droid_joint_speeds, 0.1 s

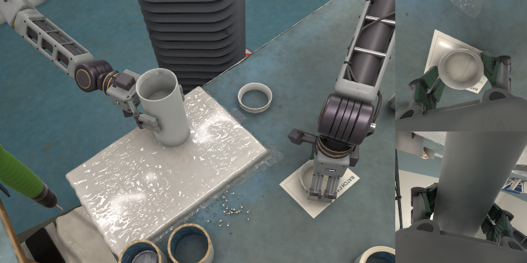R joints 60 48 -85 104 -148 -15 -147, 596 28 112, 41 91 0, -91 41 1, 89. L joints 100 42 -123 66 108 -69 104, 691 380 7, 0 0 -100, -100 8 0, 88. Torso joints 242. Camera 1044 241 742, -52 -18 -84, -14 98 -12

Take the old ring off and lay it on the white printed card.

[0.00, 0.00, 0.00, 0.00, 0.00, 0.00, 0.00, 0.30, -0.01, -0.01, 0.01, -0.03, 0.01, -0.02, -0.02, 0.00, 0.000]
